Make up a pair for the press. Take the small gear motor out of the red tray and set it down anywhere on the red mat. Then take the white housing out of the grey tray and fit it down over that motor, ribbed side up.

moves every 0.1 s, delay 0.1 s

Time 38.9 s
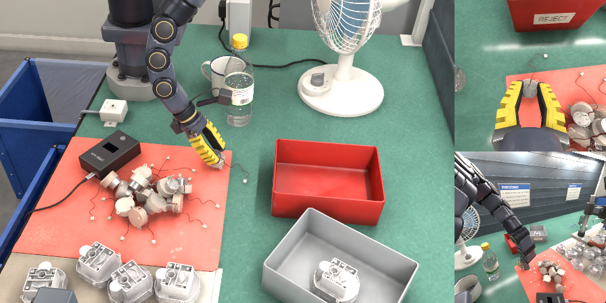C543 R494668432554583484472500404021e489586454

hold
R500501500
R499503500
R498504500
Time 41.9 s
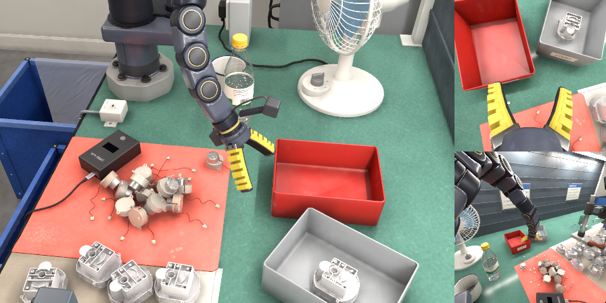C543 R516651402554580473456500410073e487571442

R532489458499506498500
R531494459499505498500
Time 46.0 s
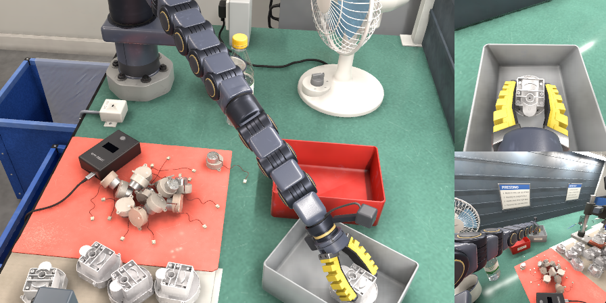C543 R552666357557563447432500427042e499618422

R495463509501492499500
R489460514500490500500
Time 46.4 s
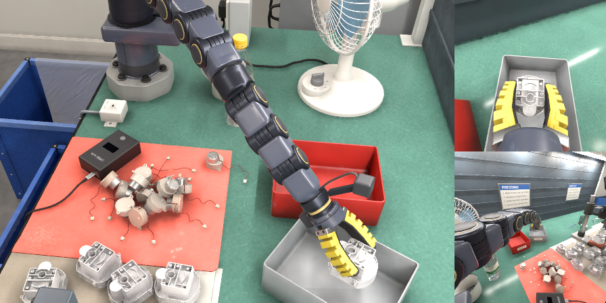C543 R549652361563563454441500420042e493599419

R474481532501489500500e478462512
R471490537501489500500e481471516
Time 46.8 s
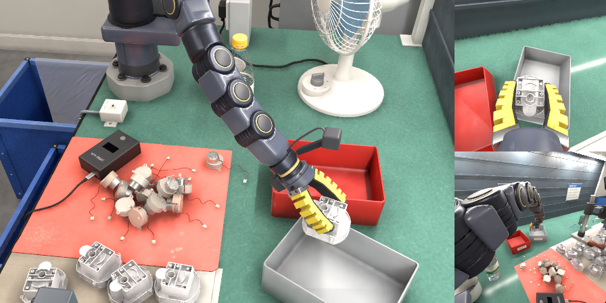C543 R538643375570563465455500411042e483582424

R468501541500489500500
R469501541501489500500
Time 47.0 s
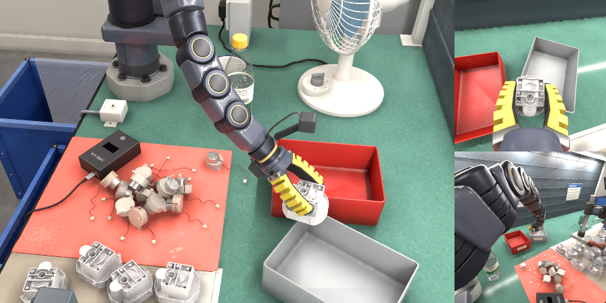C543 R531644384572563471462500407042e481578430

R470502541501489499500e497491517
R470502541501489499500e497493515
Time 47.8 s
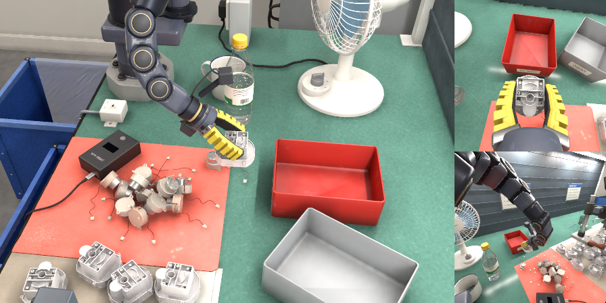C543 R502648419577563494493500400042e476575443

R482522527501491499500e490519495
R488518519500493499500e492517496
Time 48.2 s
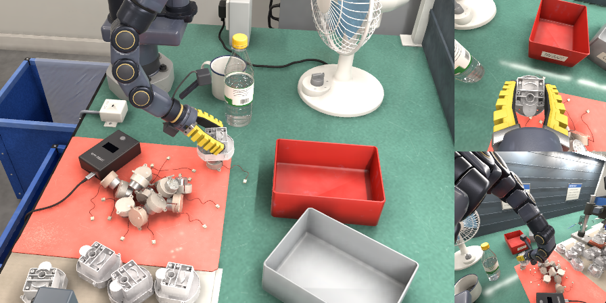C543 R495657430578563504505500400042e471583441

R499502502
hold
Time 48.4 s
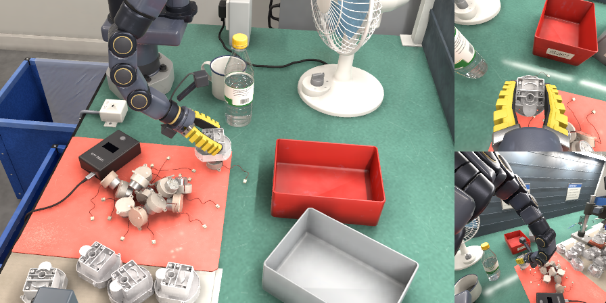C543 R493659432577563506508500400042e470584440

hold
hold
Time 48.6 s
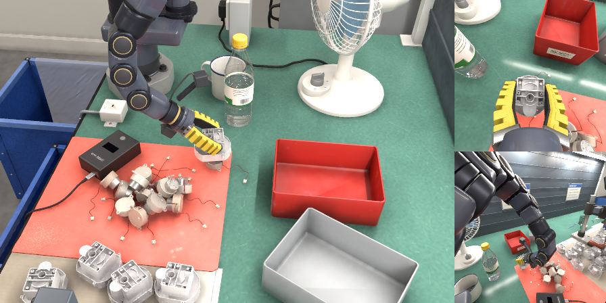C543 R493659432577563506508500400042e470584440

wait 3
R500500499
hold
hold
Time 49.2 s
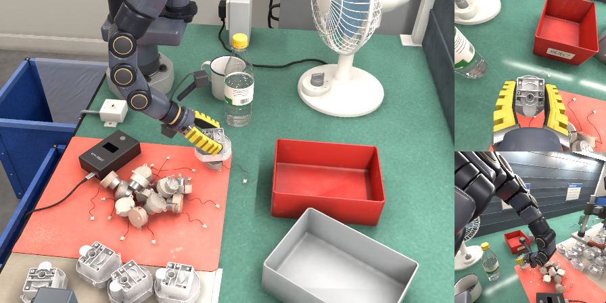C543 R493659432577563506508500400042e470584440

hold
R500501501
R499503501
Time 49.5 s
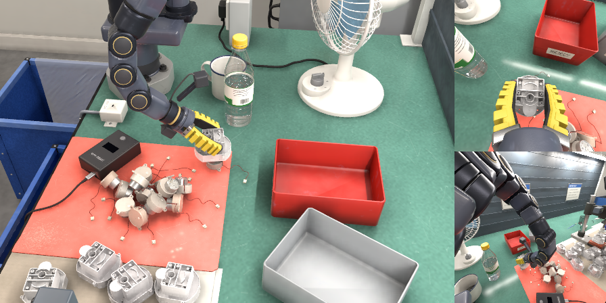C543 R493659432577563506508500400042e470584440

R499505501
R499505501
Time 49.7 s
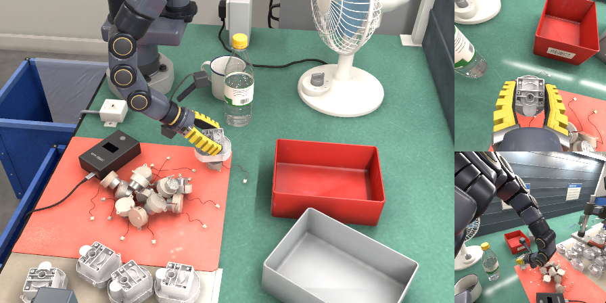C543 R493660432577563506508500400042e470584440

R499505500
R500506500
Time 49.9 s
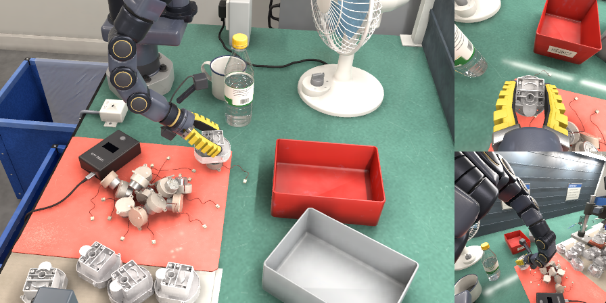C543 R493661433577563506508500400042e470585439

R500506500
R500505500
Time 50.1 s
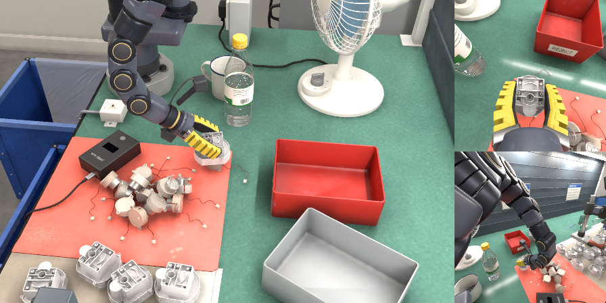C543 R493662433577563506508500400042e470586439

R500505501
R500505501
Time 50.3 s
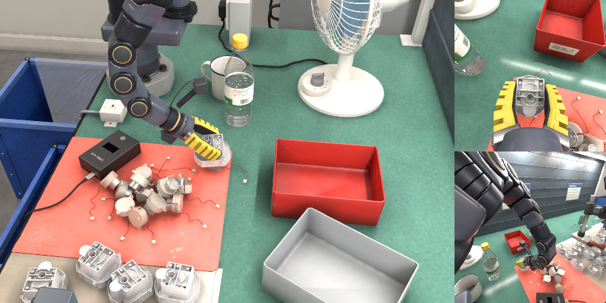C543 R493663432577563506508500400042e469587439

R500505500
R500506500
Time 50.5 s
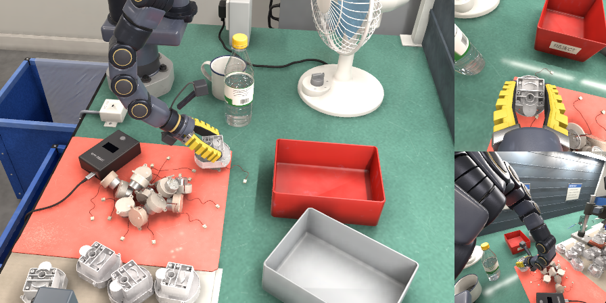C543 R493665433577563506508500400042e469588438

R500505500
R500504500
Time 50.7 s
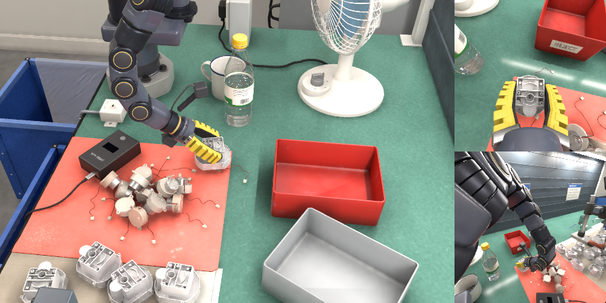C543 R493666433577563506508500400042e469590438

R500503500
R500503500
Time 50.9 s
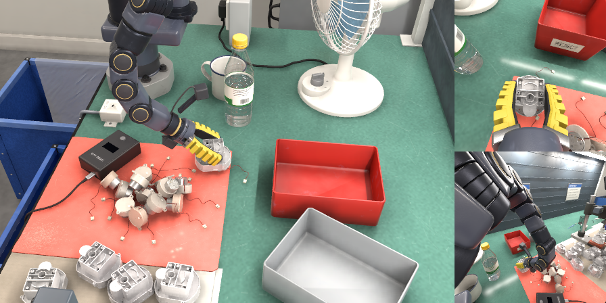C543 R493667433577563506508500400042e469590438

R500503501
R500504501
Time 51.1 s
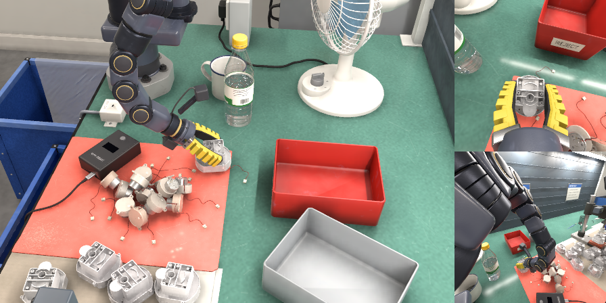C543 R493667433577563506508500400042e469591437

R500504500
R500503500
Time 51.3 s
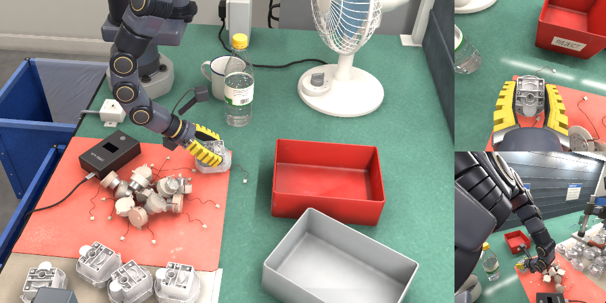C543 R493668433577563506508500400042e469591437

R500503500
R500500500
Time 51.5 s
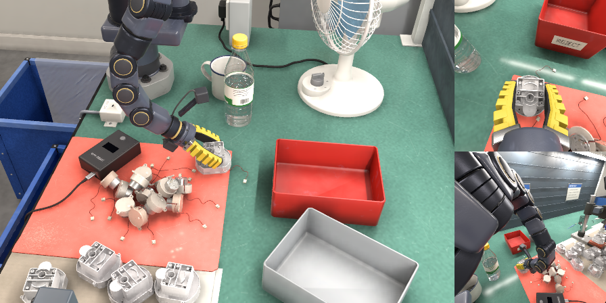C543 R493669433577563506508500400042e468592437

hold
hold
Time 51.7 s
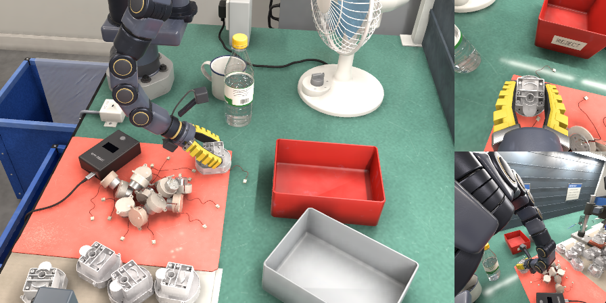C543 R493669433577563506508500400042e468592437

hold
hold
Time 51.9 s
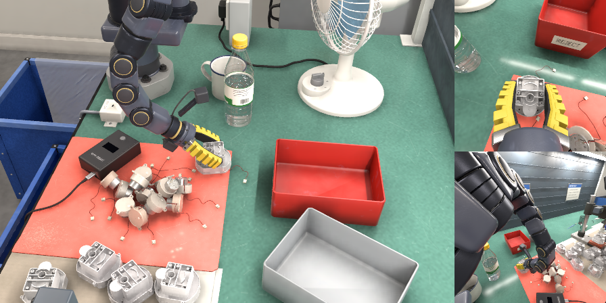C543 R493669433577563506508500400042e468592437

hold
hold
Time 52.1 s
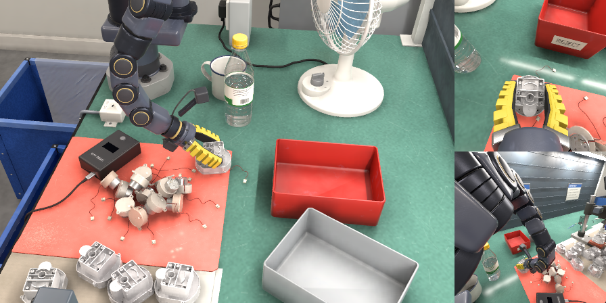C543 R493669433577563506508500400042e468592437

R500500500500500500519
hold
hold
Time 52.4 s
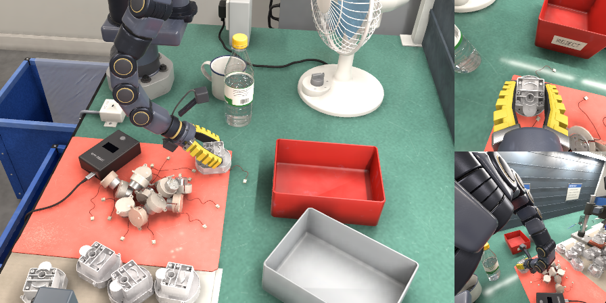C543 R493669433577563506508500400045e468592437

hold
hold
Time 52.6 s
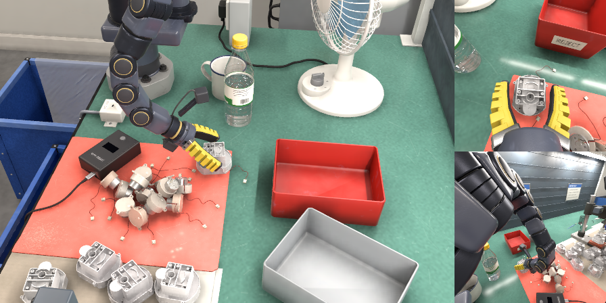C543 R493669433577563506508500400061e468592437

R499495500
R498489500
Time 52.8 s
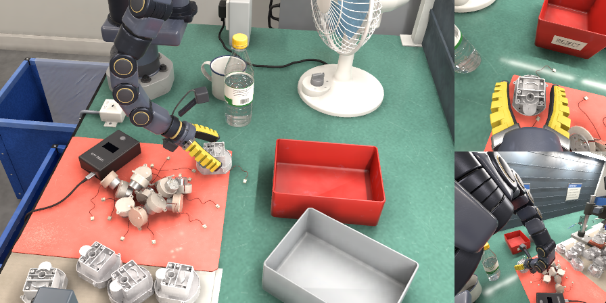C543 R493669433577563506508500400061e468592437

R495481500
R492472499
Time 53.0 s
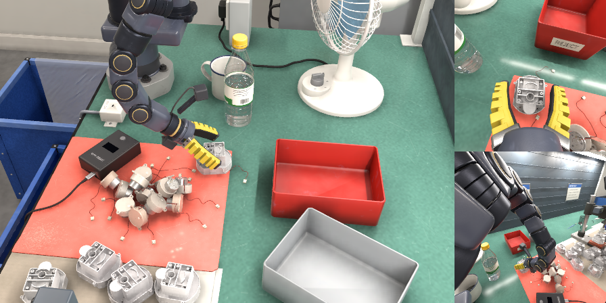C543 R493666433577563506508500400061e469590438

R490466498e495470505
R488464499e489467503
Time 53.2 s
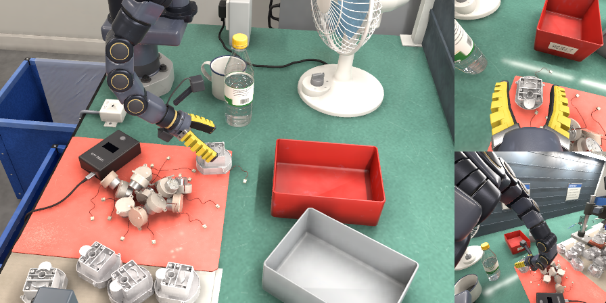C543 R491660433577563506508500400061e469585440

R488468499e490472505
R490475499
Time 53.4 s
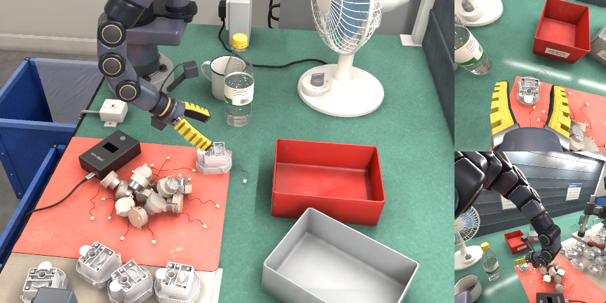C543 R488652432577563506508500400061e467578441

R493484500
R495490499
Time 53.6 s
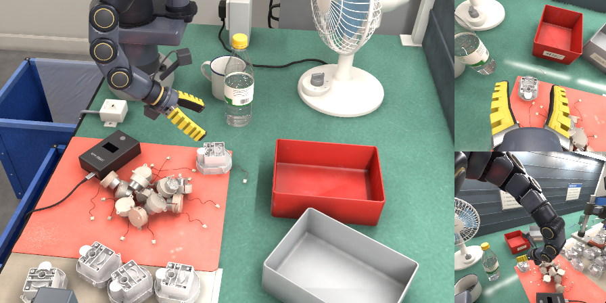C543 R486646432577563506508500400061e466573442

R498495499
hold
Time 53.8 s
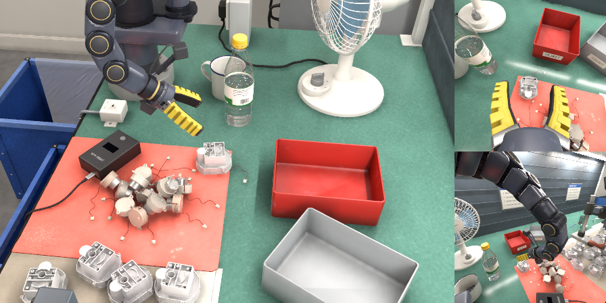C543 R484644432577563506508500400061e465571443

hold
hold
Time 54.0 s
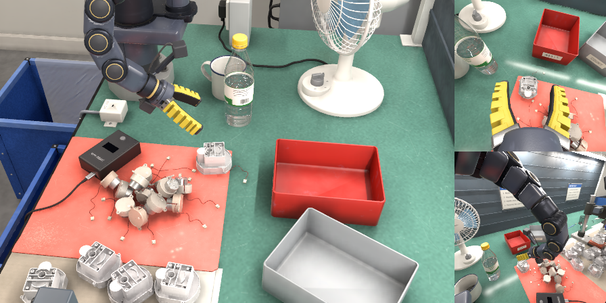C543 R484644432577563506508500400061e465571443

hold
hold
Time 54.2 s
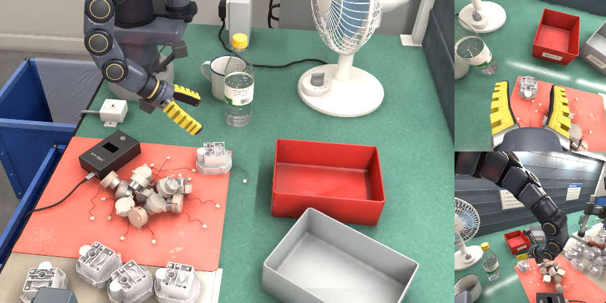C543 R484644432577563506508500400061e465571443

hold
hold
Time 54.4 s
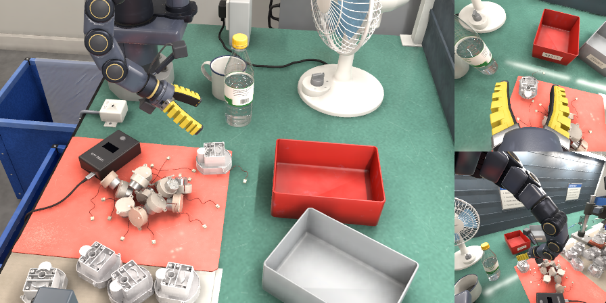C543 R484644432577563506508500400061e465571443

hold
hold
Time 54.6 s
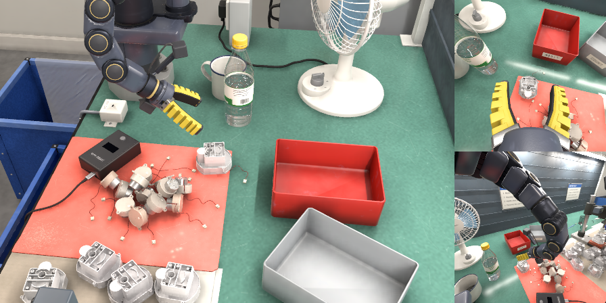C543 R484644432577563506508500400061e465571443

done
